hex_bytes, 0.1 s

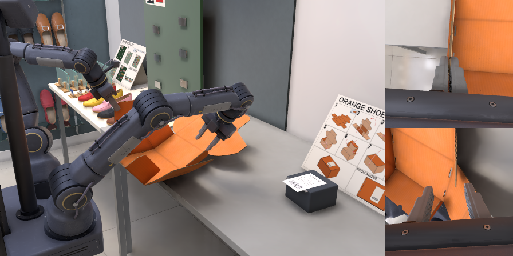R 35 594 1358, -50 82 28, 66 57 -49, 44. L -292 521 1525, 36 87 34, 52 11 -84, 2. Base. Camera 738, 0 37 93, 100 1 0

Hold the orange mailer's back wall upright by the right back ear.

89183D84D8008008009AB800800800800800800FFF800800800
